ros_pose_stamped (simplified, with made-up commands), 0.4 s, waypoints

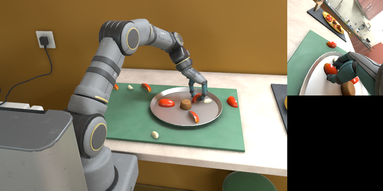R 493 -252 914, 0 0 -100, -49 -87 0, 18, tips 13 22 105, 18 52 106, 3 52 106. Base. Camera -423 -284 1461, 83 22 -51, 22 -97 -5
pose: {position: {x: 0.4934, y: -0.2517, z: 0.9136}, orientation: {x: 0.967, y: -0.254, z: -0.002, w: 0.002}}
gripper: {position: 0.0176}
thumb: {thumb_x: 0.0127, thumb_y: 0.0220, thumb_z: 0.1049}
index: {index_x: 0.0183, index_y: 0.0524, index_z: 0.1056}
middle: {middle_x: 0.0034, middle_y: 0.0521, middle_z: 0.1056}
base: {forward: 0.0000, left: 0.0000, turn_left: 0.000}

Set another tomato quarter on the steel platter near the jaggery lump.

pose: {position: {x: 0.4937, y: -0.2528, z: 0.9283}, orientation: {x: 0.967, y: -0.254, z: -0.002, w: 0.002}}
gripper: {position: 0.0308}
thumb: {thumb_x: 0.0126, thumb_y: 0.0178, thumb_z: 0.1049}
index: {index_x: 0.0183, index_y: 0.0603, index_z: 0.1057}
middle: {middle_x: 0.0033, middle_y: 0.0610, middle_z: 0.1057}
base: {forward: 0.0002, left: 0.0000, turn_left: 0.000}
